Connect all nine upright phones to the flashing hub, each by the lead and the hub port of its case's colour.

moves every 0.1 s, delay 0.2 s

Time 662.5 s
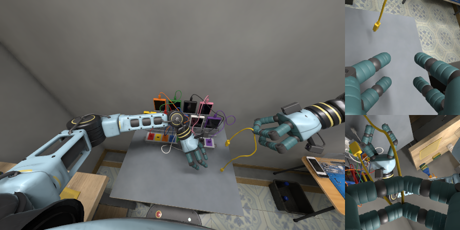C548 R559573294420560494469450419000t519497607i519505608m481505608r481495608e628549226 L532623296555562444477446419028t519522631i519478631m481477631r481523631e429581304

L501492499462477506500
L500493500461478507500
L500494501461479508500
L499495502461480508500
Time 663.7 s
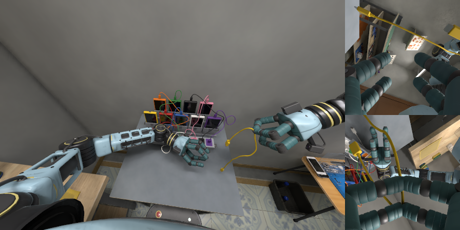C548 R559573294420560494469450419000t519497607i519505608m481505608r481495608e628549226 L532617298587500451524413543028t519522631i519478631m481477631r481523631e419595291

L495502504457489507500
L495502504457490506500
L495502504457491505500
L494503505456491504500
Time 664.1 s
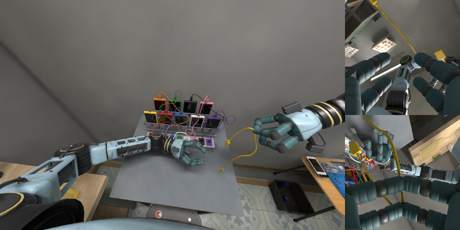C548 R559573294420560494469450419000t519497607i519505608m481505608r481495608e628549226 L531618300593486467521447582028t519522631i519478631m481477631r481523631e416599286

L494503505456492504500
L494504505456492503500
L494505504456493502500e491503487
L494505504455493501500e491503487
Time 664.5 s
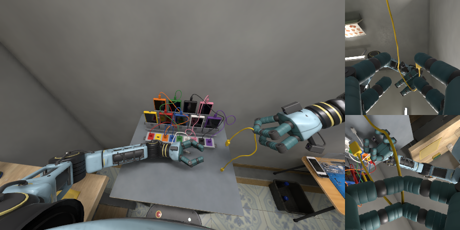C548 R559573295420560494469450419000t519497607i519505608m481505608r481495608e628549226 L530619303597479486514496599028t519522631i519478631m481477631r481523631e412601281

L494505504455494501500
L493505505456494500500
L493505505456494499500
L493506506456494498500
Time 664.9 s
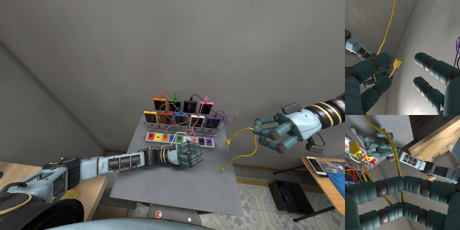C548 R559573295420560494469450419000t519497607i519505608m481505608r481495608e628549226 L528621305597478505506547588028t519522631i519478631m481477631r481523631e409602276

L494506505455494498500
L494506506455494497500
L494507506456494496500
L493508506456494495500
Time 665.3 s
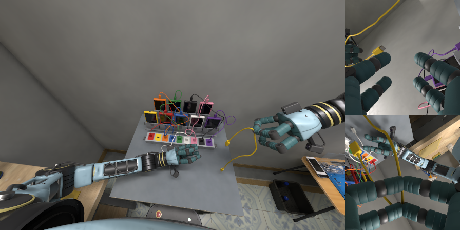C548 R559573295420560494469450419000t519497607i519505608m481505608r481495608e628549226 L526623308596483522503585553028t519522631i519478631m481477631r481523631e407604271

L493508506456494495500
L493509506456494494500
L493509506456493494500
L494510507456493493500
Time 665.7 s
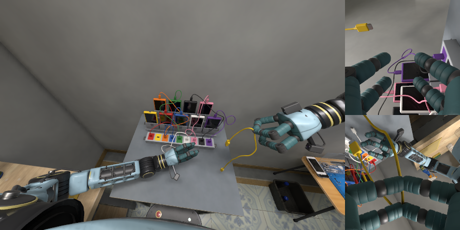C548 R559573295420560494469450419000t519497607i519505608m481505608r481495608e628549226 L524626311593493535506600505028t519522631i519478631m481477631r481523631e405605266

L494510507456492492500
L494511507457492492500
L494512507457491492500
L494512506457491491500
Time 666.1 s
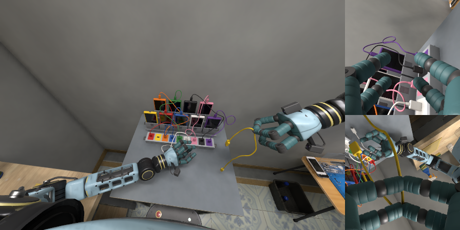C548 R559573295420560494469450419000t519497607i519505608m481505608r481495608e628550226 L522630314590506543516588456028t519522631i519478631m481477631r481523631e405608259

L493514506457491491500e533522445
L493515506457490490500
L493517506457489491500
L493519505457489491500
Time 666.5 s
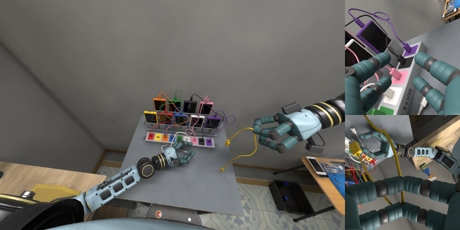C548 R559573295420560494469450419000t519497607i519505608m481505608r481495608e628550226 L521634316587519546529554421028t519522631i519478631m481477631r481523631e414615243

L494520505459489491500
L496522504468491493500
L499521503479493495500
L500515501489496498500
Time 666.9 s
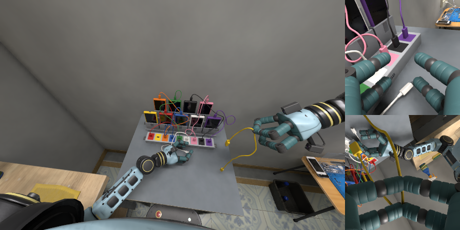C548 R559573295420560494469450419000t519497607i519505608m481505608r481495608e628550227 L519641318584531544543509410028t519522631i519478631m481477631r481523631e426618234

L500508500
hold
hold
hold
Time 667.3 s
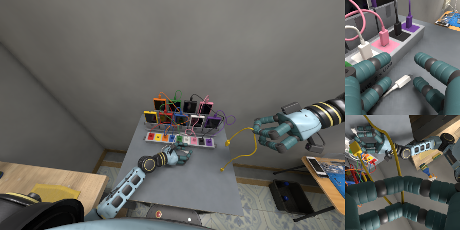C548 R559573295420560494469450419000t519497607i519505608m481505608r481495608e628550226 L519645319583534543546500411028t519522631i519478631m481477631r481523631e428618233

hold
hold
hold
hold
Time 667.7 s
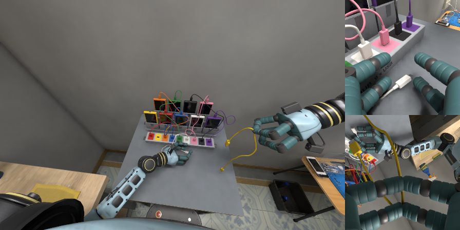C548 R559573295420560494469450419000t519497607i519505608m481505608r481495608e628550226 L519645319583534543546500411028t519522631i519478631m481477631r481523631e428618233

hold
hold
hold
hold
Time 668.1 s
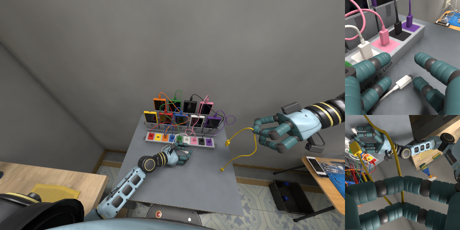C548 R559573295420560494469450419000t519497607i519505608m481505608r481495608e628550226 L519645319583534543546500411028t519522631i519478631m481477631r481523631e428618233

hold
hold
hold
hold
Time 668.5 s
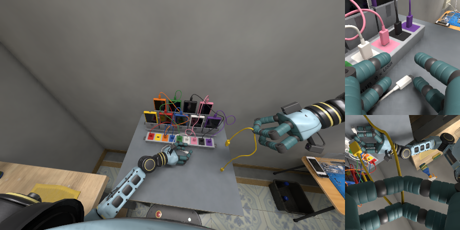C548 R559573295420560494469450419000t519497607i519505608m481505608r481495608e628550226 L519645319583534543546500411028t519522631i519478631m481477631r481523631e428618233

hold
hold
hold
hold
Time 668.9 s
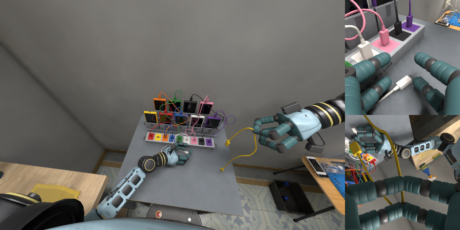C548 R559573295420560494469450419000t519497607i519505608m481505608r481495608e628550226 L519645319583534543546500411028t519522631i519478631m481477631r481523631e428618233

hold
hold
hold
hold
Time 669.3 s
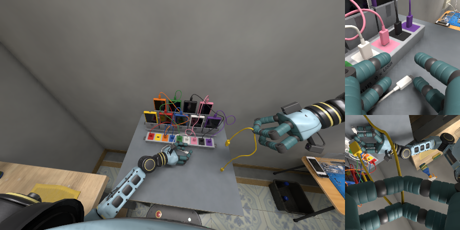C548 R559573295420560494469450419000t519497607i519505608m481505608r481495608e628550226 L519645319583534543546500411028t519522631i519478631m481477631r481523631e428618233

hold
hold
hold
hold
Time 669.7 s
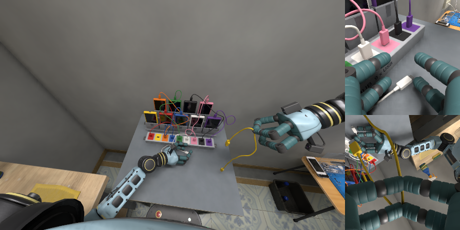C548 R559573295420560494469450419000t519497607i519505608m481505608r481495608e628550226 L519645319583534543546500411028t519522631i519478631m481477631r481523631e428618233

L501502500t500497499i500505498m500507498r500493498
L503505501t500484494i500526490m500527489r500473489
L503507501500501500500t500494499i500510498m500511497r500489497
L501506500t500482492i500528486m500528485r500472485
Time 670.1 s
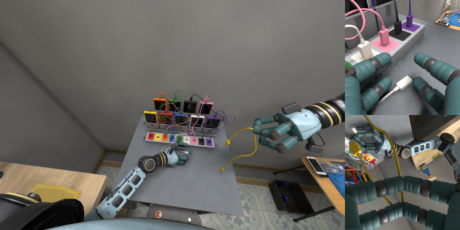C548 R559573295420560494469450419000t519497607i519505608m481505608r481495608e628550226 L520646319583534544546500411018t519518629i519483629m481484629r481516630e429619233

L499505498t500508504i500488505m500488505r500513505
L498505495m500485506r500514505
L498505492500501500500m500481507r500514505
L497505490500502500500m500479506r500507502
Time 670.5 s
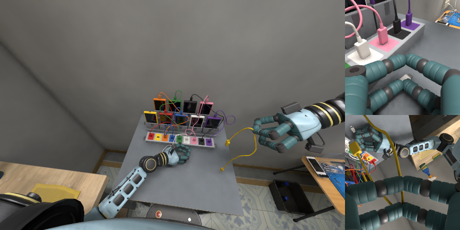C548 R559573295420560494469451419000t519497607i519505608m481505608r481495608e628550227 L520647319584534543546500411010t519515630i519489628m481493627r481512629e429619235

L495505489499504500500m500481505
L494506487499505500500m500483504
L493506487499506500500
L495502487499506500500m500493501
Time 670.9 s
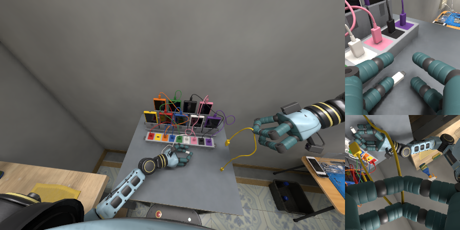C548 R559573295420560494469450419000t519497607i519505608m481505608r481495608e628550227 L519648315585534540543500410023t519520631i519481631m481475632r481519631e425618234

L496502488499505500500m500498500
L496501489499504500500m500503499
Lm500508499
L497501495m500511498
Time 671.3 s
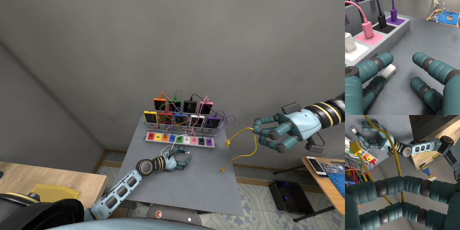C548 R559573295420560494469450419000t519497607i519505608m481505608r481495608e628550226 L518648311587533535537501407023t519520631i519481631m481466633r481519631e422617234

Lm500513498
Lm500514498
Lm500514497
Lm500512497
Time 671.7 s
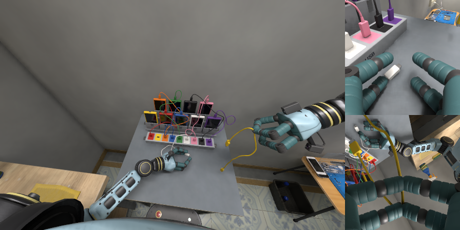C548 R559573295420560494469450419000t519497607i519505608m481505608r481495608e628550226 L518648311588533534536501407023t519520631i519481631m481474632r481519631e421617234

Lm500511497
L499501498
hold
hold
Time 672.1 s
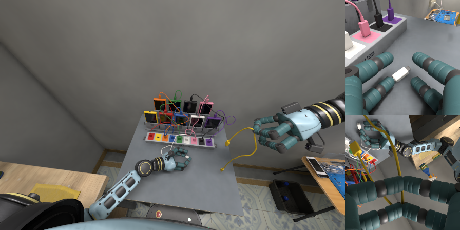C548 R559573295420560494469450419000t519497607i519505608m481505608r481495608e628550226 L518648310588534534536500407023t519520631i519481631m481483630r481519631e421617234

Lm500503499
hold
Lm500502500
hold
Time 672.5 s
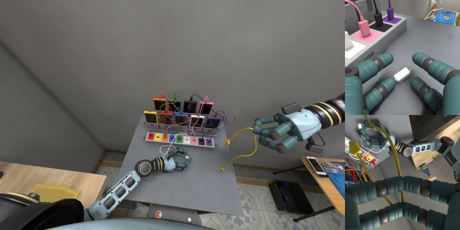C548 R559573295420560494469450419000t519497607i519505608m481505608r481495608e628550226 L518648310588534534536500407023t519520631i519481631m481483630r481519631e421617234

Lm500501500
L499501495500497500500
L498501492500494500500m500501500
L498501488499492500500m500501500
L497501486499490500500m500501500
L497501486499489500500m500501499
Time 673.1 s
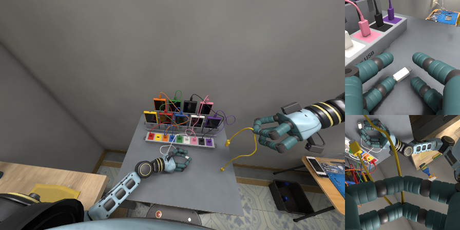C548 R559573295420560494469450419000t519497607i519505608m481505608r481495608e628550226 L518648309586533538540501408023t519520631i519481631m481482631r481519631e422616229

L496501486499489500500m500501499
L496501488499491500500
L496501491500493500500
L497501494
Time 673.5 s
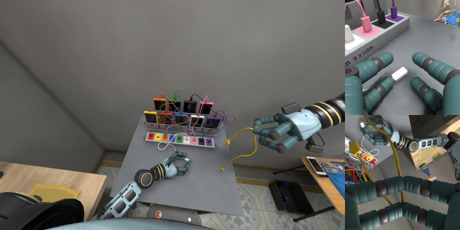C548 R559573295420560494469450419000t519497607i519505608m481505608r481495608e628550227 L517648306581534548550500414023t519520631i519481631m481480631r481519631e425614220

hold
L498501498499499500500
hold
Lm500503500
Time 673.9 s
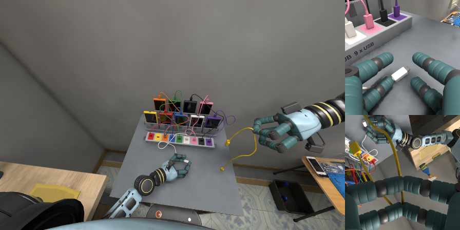C548 R559573295420560494469450419000t519497607i519505608m481505608r481495608e628550227 L516648304579533551554501416023t519520631i519481631m481480631r481519631e426613217

hold
L499500498t500496499i500505499m500505499r500495499
L499497499t500488496i500518494m500517494r500483494
L499494500499505501500t500480491i500529485m500529485r500471486
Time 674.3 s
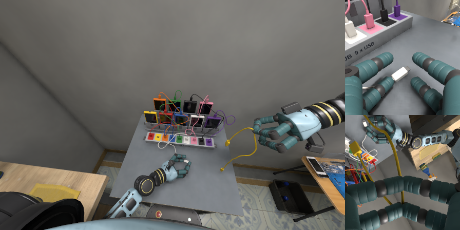C548 R559573295420560494469450419000t519497607i519505608m481505608r481495608e628550227 L516648304579534552555500416023t519520631i519481631m481480631r481519631e427613217

L500492503499513502500t500502501i500497501m500499501r500503501
L500492505499521502500
L499494507499526502500
L498496507499529502500
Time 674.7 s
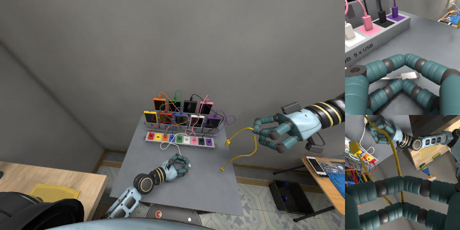C548 R559573295420560494469451419000t519497607i519505608m481505608r481495608e628550227 L516646304582535545548500412001t519511628i519493627m481492628r481508627e423615223

L498498507499529502500
L499498506500530501500m500499500
L499498506500530500500
L499499506500530499500
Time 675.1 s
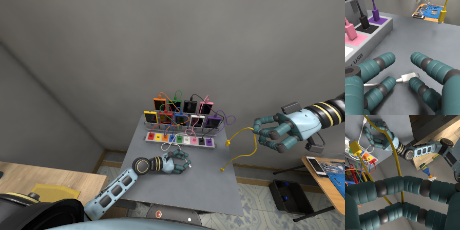C548 R559573295420560494468450419000t519497607i519505608m481505608r481495608e628550226 L517645306591538516518500402018t519518631i519483631m481483631r481517631e417616242

L499499506499529498500
L499499506499527497500
L499500504499525497500
L499500502500519497500
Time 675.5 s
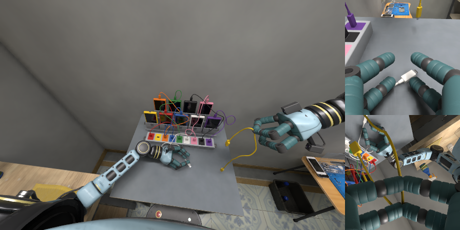C548 R559573295420560494468450419000t519497607i519505608m481505608r481495608e628549226 L517645307592537485484500401019t519518631i519483631m481483631r481517631e420615258

hold
hold
hold
hold
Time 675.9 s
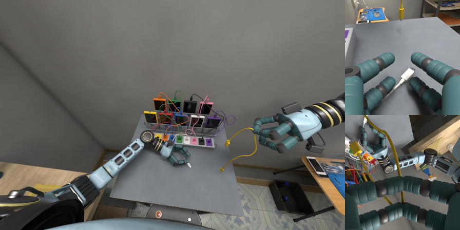C548 R559573295420560494468450419000t519497607i519505608m481505608r481495608e628549226 L517645307588534466464500407019t519518631i519483631m481483631r481517631e424615265

hold
hold
hold
L502500498500504500500
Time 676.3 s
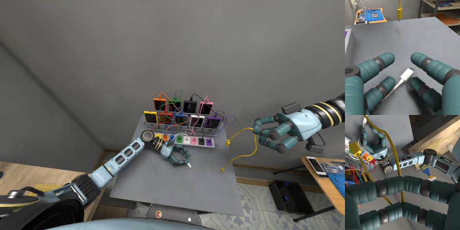C548 R559573295420560494469450419000t519497607i519505608m481505608r481495608e628549226 L517645308588534466464500407019t519518631i519483631m481483631r481517631e424615265

L505501496500507501500
L508501494500510501500
L508501493500510501500
L509501493501510500500
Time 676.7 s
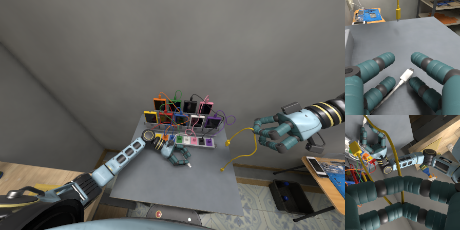C548 R559573295420560494468450419000t519497607i519505608m481505608r481495608e628549226 L518646307586534462459500409019t519518631i519483631m481483631r481517631e426614268

L508501494501509500500
L505503495500507500500
L502504497
L500505498
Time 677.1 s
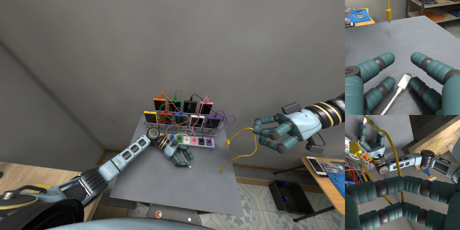C548 R559573295420560494469450419000t519497607i519505608m481505608r481495608e628549226 L521646305581535453449500414019t519518631i519483631m481483631r481517631e430614272

L499505499
L499504499
L499504499
hold
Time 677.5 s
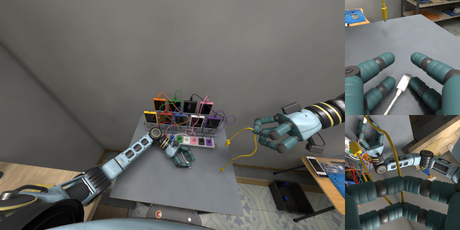C548 R559573295420560494469450419000t519497607i519505608m481505608r481495608e628549226 L521648304580535451447500415019t519518631i519483631m481483631r481517631e431614272

hold
hold
Lt500498500i500502500m500517495r500482495
Lm500521492r500480493
Lm500518493r500483494
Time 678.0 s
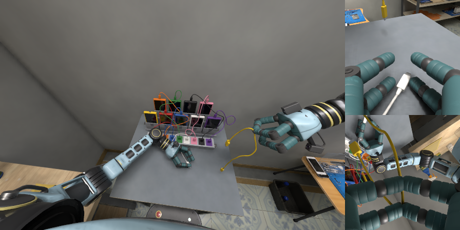C548 R559573295420560494469450419000t519497607i519505608m481505608r481495608e628549226 L521649304580534451447500415019t519518631i519483631m481483631r481517631e432614272

Lm498514494
Lm497514494
Lm497514494
Lm497513494r501487495
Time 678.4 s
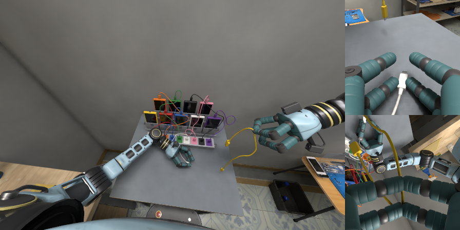C548 R559573295420560494469450419000t519497607i519505608m481505608r481495608e628549226 L521649304580535451447500415015t519516631i519485631m481488630r481512630e432614272

Lm496513495r501487495
Lm496513495r502487495
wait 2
L499487499
L499472500502500501500
L499455503512500502500
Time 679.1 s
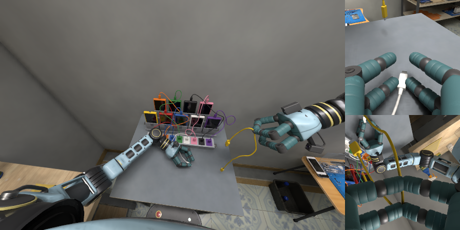C548 R559573295420560494469450419000t519497607i519505608m481505608r481495608e628549226 L521649304580535451447500415015t519516631i519485631m481488630r481512630e431614272

L499447507523501503500
L500448513532503505500
L500454518537505506500
L501460523539507508500
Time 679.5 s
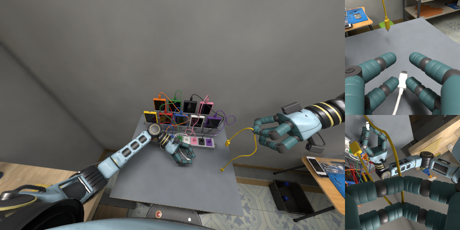C548 R559573295420560494469450419000t519497607i519505608m481505608r481495608e628549226 L521635306578545457447512416015t519516631i519485631m481488630r481512631e426611274

L501464526539509510500
L500467530539510511500
L500469532538512513500
L500470534536513515500
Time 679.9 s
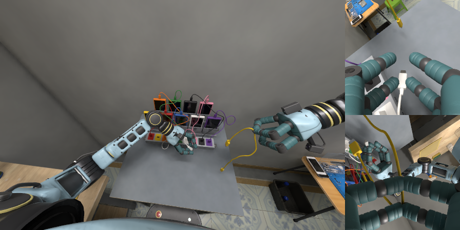C548 R559573295420560494469450419000t519497607i519505608m481505608r481495608e628549226 L522622314570568476438540433015t519516631i519485631m481488630r481512631e425604284

L500470536535514517500
L500472538534515519500
L501474538533516521500
L503477538531517523500
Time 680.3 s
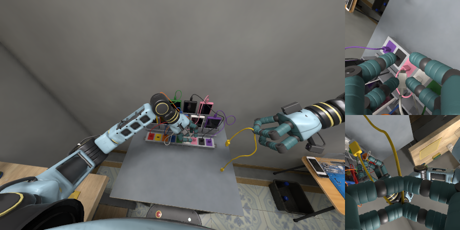C548 R559573294420560494469450419000t519497607i519505608m481505608r481495608e628549226 L522613327554584499421550464015t519516631i519485631m481488630r481512631e430594296

L507480538529517524500
L516487535525516523500
L525496530520513521500
L531505520513509514500
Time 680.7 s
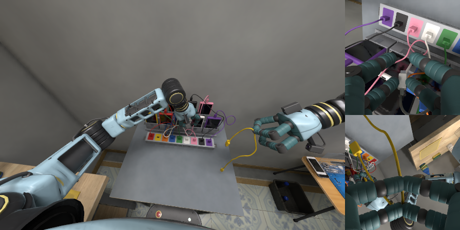C548 R559573294420560494469450419000t519497607i519505608m481505608r481495608e628549226 L523606340533592522406534497015t519516631i519485631m481488630r481512631e439581305

L530511511
L520509503
L510506500501500500500
hold
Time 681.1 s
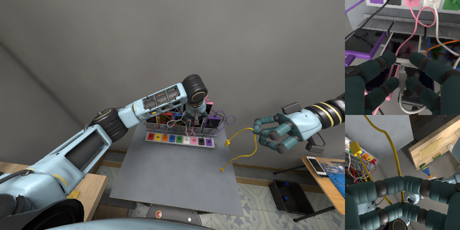C548 R559573294420560494469450419000t519497607i519505608m481505608r481495608e628549226 L532607348520592532402518510015t519516631i519485631m481488630r481512631e451576307

hold
hold
hold
L499500498501501501500
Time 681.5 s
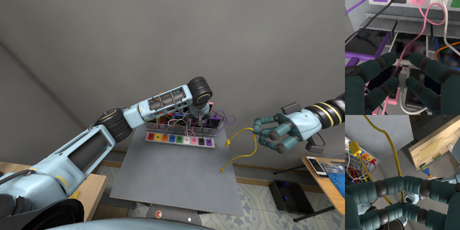C548 R559573294420560494469450419000t519497607i519505608m481505608r481495608e628549226 L534608348520592533402518510015t519516631i519485631m481488630r481512631e452576307

L499500498502501503500
L499501498503502505500
L499501498503503506500
L498501498503503506500
